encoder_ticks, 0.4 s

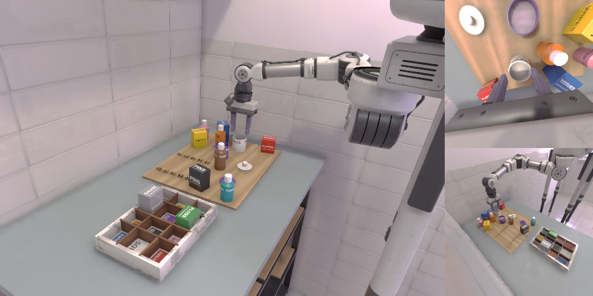R joints 72 98 -100 92 98 -80 -80, 731 -245 100, 0 0 -100, 99 16 0, 50. Torso joints 657. Base. Camera 140 711 562, 52 -74 -44, -80 -60 6
2864,3164,912,3098,3161,1135,1138,50,657,0,0,2048

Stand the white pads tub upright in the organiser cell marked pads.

2863,3150,901,3091,3142,1149,1135,50,658,0,0,2048
